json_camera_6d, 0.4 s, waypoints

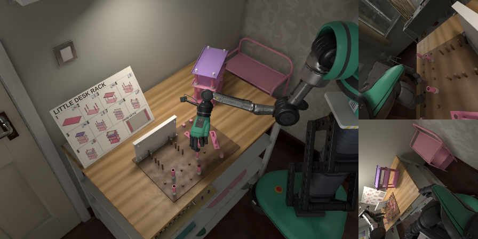R 783 -253 1437, -86 46 -23, -25 2 97, 96, tips 15 -12 123, 21 106 124, 4 106 125, -13 107 122, -28 104 102. L 83 109 1315, 14 75 65, 42 -64 65, 29, tips 15 -24 124, 24 -69 125, 7 -69 125, -10 -40 66, -21 -39 60. Base. Camera 1152, -1 -68 -74
{"right": {"position": [0.783, -0.253, 1.437], "rotation": [-0.448, -0.888, -0.102, -0.253, 0.016, 0.967], "gripper": 0.096, "thumb": [0.015, -0.012, 0.123], "index": [0.021, 0.106, 0.124], "middle": [0.004, 0.106, 0.125], "ring": [-0.013, 0.107, 0.122], "little": [-0.028, 0.104, 0.102]}, "left": {"position": [0.083, 0.109, 1.315], "rotation": [-0.898, -0.177, 0.403, 0.416, -0.641, 0.645], "gripper": 0.029, "thumb": [0.015, -0.024, 0.124], "index": [0.024, -0.069, 0.125], "middle": [0.007, -0.069, 0.125], "ring": [-0.010, -0.040, 0.066], "little": [-0.021, -0.039, 0.060]}, "base": [0.000, 0.000, 0.000]}

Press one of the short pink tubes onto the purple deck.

{"right": {"position": [0.783, -0.253, 1.437], "rotation": [-0.448, -0.888, -0.102, -0.253, 0.016, 0.967], "gripper": 0.096, "thumb": [0.015, -0.012, 0.123], "index": [0.021, 0.106, 0.124], "middle": [0.004, 0.106, 0.125], "ring": [-0.013, 0.107, 0.122], "little": [-0.028, 0.104, 0.102]}, "left": {"position": [0.081, 0.115, 1.317], "rotation": [-0.977, -0.154, 0.147, 0.213, -0.674, 0.708], "gripper": 0.029, "thumb": [0.015, -0.024, 0.124], "index": [0.024, -0.069, 0.125], "middle": [0.006, -0.069, 0.125], "ring": [-0.010, -0.040, 0.066], "little": [-0.021, -0.039, 0.060]}, "base": [0.000, 0.000, 0.000]}
